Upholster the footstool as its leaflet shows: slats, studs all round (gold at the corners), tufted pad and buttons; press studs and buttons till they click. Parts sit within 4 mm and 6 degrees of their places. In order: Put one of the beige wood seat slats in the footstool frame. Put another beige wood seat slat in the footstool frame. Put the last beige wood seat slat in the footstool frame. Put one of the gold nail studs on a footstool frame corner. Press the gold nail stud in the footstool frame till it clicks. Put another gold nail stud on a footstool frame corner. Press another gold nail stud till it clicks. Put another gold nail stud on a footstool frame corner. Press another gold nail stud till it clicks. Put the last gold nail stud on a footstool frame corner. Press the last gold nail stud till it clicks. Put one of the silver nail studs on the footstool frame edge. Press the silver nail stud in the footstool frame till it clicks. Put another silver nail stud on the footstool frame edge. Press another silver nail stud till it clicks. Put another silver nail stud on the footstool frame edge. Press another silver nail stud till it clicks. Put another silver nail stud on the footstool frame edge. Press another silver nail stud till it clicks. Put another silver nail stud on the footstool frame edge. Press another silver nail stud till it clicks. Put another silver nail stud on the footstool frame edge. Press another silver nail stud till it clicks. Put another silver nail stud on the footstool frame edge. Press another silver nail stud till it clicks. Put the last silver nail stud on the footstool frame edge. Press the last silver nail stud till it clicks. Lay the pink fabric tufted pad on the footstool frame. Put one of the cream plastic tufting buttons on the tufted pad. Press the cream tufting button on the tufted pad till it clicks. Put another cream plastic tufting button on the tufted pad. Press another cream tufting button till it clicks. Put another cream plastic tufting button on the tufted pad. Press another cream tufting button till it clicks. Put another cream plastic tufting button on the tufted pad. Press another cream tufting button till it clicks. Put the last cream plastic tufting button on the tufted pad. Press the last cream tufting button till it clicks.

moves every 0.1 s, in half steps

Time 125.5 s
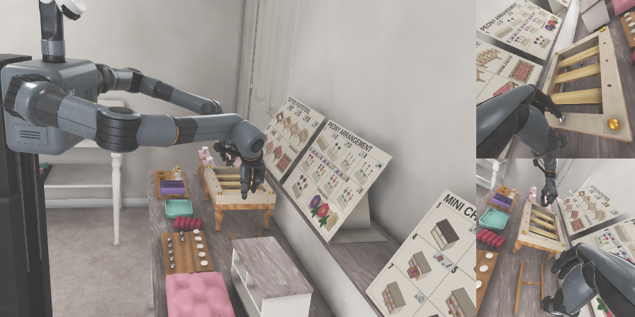C518 R519622555500600500531500595042t517517624i526576624m506576625r487540566e440563484 L503640679505599509421498561015t517474623i526429626m506456575r487460566e398570697

L474460430501504502500i500500499
L464468410500504500500i500505498
L461478401500504500500
L461486401500506500500
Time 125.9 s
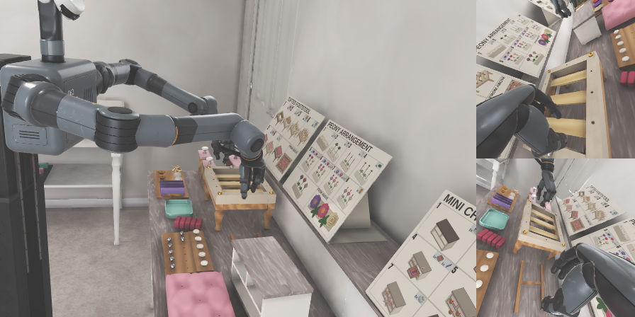C518 R519622555500600500531500595042t517517624i526576624m506576625r487540566e440563484 L496634660505599510423497564013t517474623i525432625m506456575r487460566e395562698

L464492402498506501500i500501500
L463498400497506499500
L462504398
L461514401498504501500
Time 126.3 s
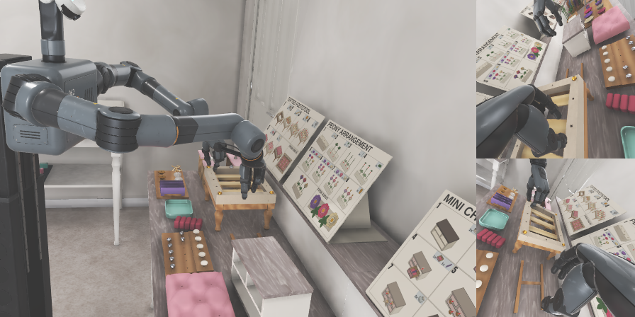C518 R519622555500600500531500595042t517517624i526576624m506576625r487540566e440563484 L489634641506599509425498566013t517474623i525433625m506456575r487460566e394564698

L463526404498506501500
L464538406499506498500
L468548410499506498500
L468558413499506498500
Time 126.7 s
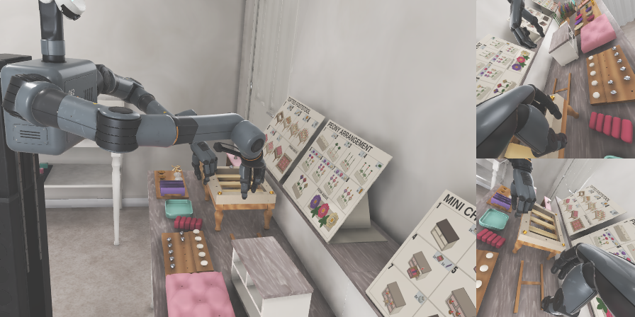C518 R519622555500600500531500595042t517517624i526576624m506576625r487540566e440563484 L481641621506599508428499569013t517474623i525433625m506456575r487460566e397580695

L467562416499506498500
L468564418498506501500
L469564419
L469564419499504498500
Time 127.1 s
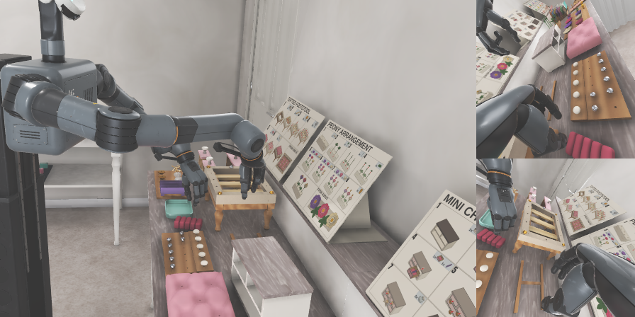C518 R519622555500600500531500595042t517517624i526576624m506576625r487540566e440563484 L474657600506600507431499572013t517474623i525433625m506456575r487460566e399599686

L470562421499506498500
L470558426
L476552442499504498500
L488544468
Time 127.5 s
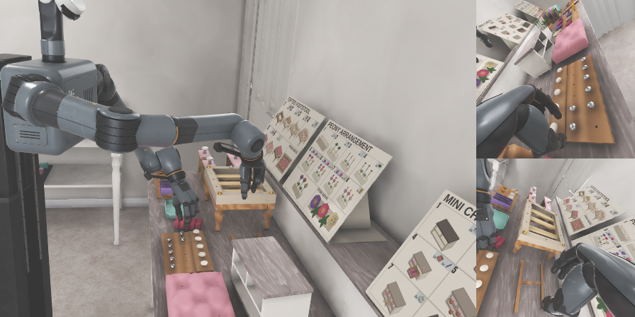C518 R519622555500600500531500595042t517517624i526576624m506576625r487540566e440563484 L469669587508599507433500574013t517474623i525433625m506456575r487460566e398611675

L495530487
hold
L498502501
hold
hold
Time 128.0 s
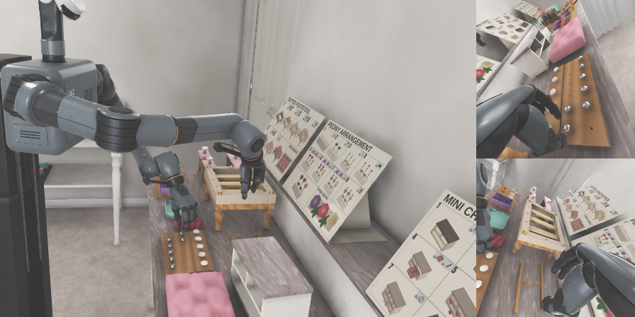C518 R519622555500600500531500595042t517517624i526576624m506576625r487540566e440563484 L469672586508599507433500574013t517474623i525433625m506456575r487460566e398613673

L500510500
L498520501
L498524501
L498524501
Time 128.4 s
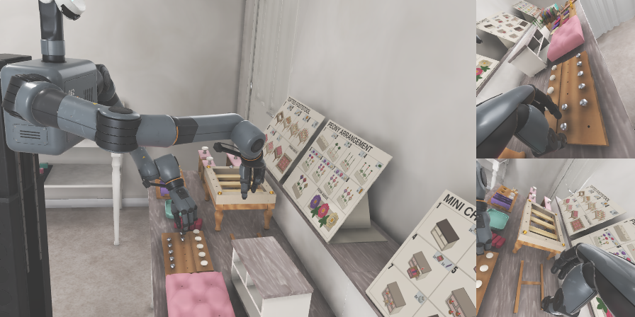C518 R519622555500600500531500595042t517517624i526576624m506576625r487540566e440563484 L468675586508599507433500574013t517474623i525433625m506456575r487460566e397614672

L499518498
L500512500
hold
L500502500
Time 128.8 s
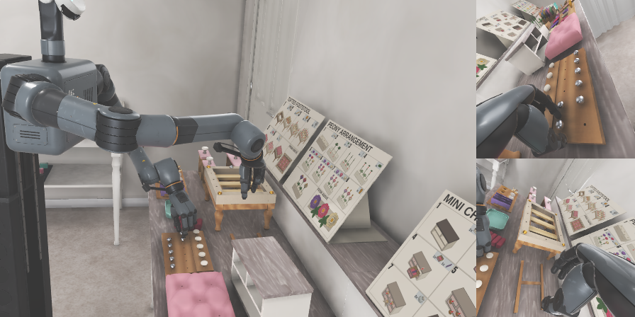C518 R519622555500600500531500595042t517517624i526576624m506576625r487540566e440563484 L468678586508599507433500574013t517474623i525433625m506456575r487460566e396615672

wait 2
Lt500498500i500502500
Lt500496500i500504500
Li500504500
Lt500496500i500504500
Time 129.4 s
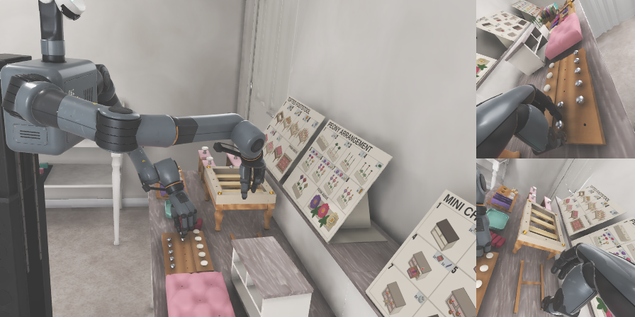C518 R519622555500600500531500595042t517517624i526576624m506576625r487540566e440563484 L468678586508599507433500574008t517471623i525436625m506456575r487460566e396615672

Lt500497500i500504500
Lt500497500i500505500
Lt500497500i500505500
Lt500496500i500500499
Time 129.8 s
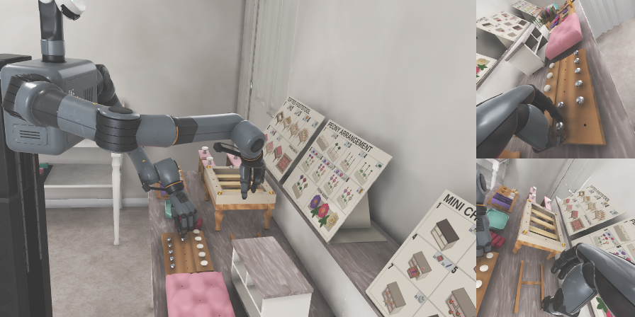C518 R519622555500600500531500595042t517517624i526576624m506576625r487540566e440563484 L468678586508599507433500574004t517468623i525440625m506456575r487460566e396615672

Lt500498500i500503499
Lt501494498i500507497m500500498r500500498
Lt501491497i499512496m500500497r500500497
hold
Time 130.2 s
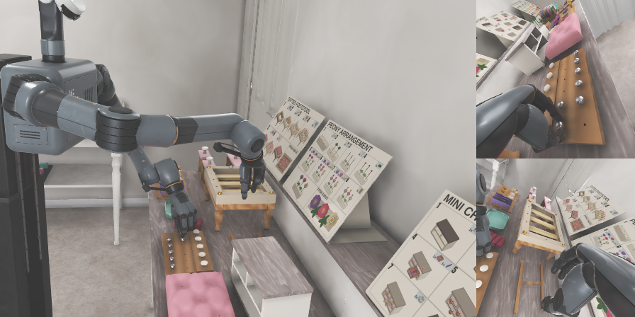C518 R519622555500600500531500595042t517517624i526576624m506576625r487540566e440563484 L468678586508599507433500574002t516467623i525441624m506456573r487460564e396615672

L500496500m500500497r500500497
L500480500i499510497m500500497r500500497
L502462504m500500497
L511442512m500500497r500500497
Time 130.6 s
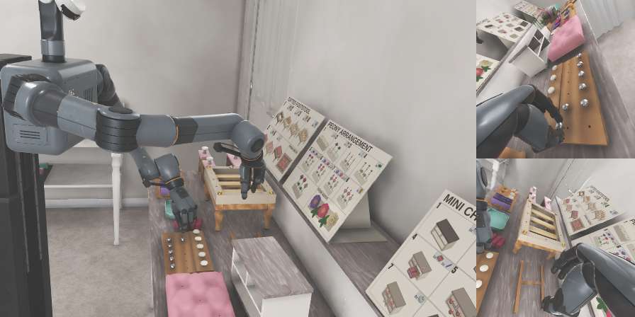C518 R519622555500600500531500595042t517517624i526576624m506576625r487540566e440563484 L469674586508599507433500574001t516467623i525441625m506456570r487460561e397614673

L520426525500498500500
L532416540500496500500t503491498m500500497r500499497
L542416550501496502500
L548416556501496502500m500500497e530436540
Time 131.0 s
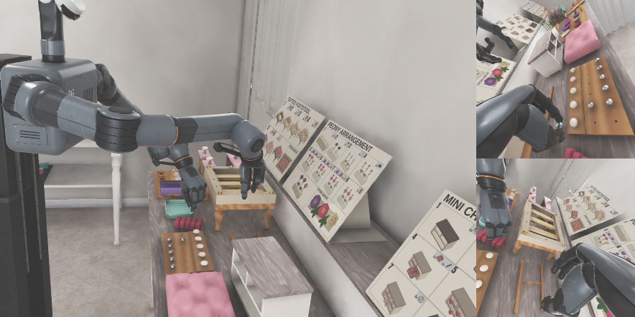C518 R519622555500600500531500595042t517517624i526576624m506576625r487540566e440563484 L476654595508599507431500573001t516467623i525441625m506456566r487459558e401605680

L549416558500496500500r500499499
L553424562500494500500
L556432568500494500500m500499499r500499499
L562444574500494500500
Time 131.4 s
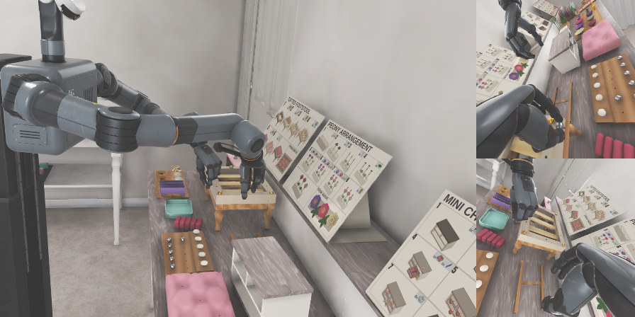C518 R519622555500600500531500595042t517517624i526576624m506576625r487540566e440563484 L488639609508599507428501570002t516467623i525441625m506456564r487458557e405591688

L566456578501494502500
L570472581
L572486584500496500500
L574496588500494500500
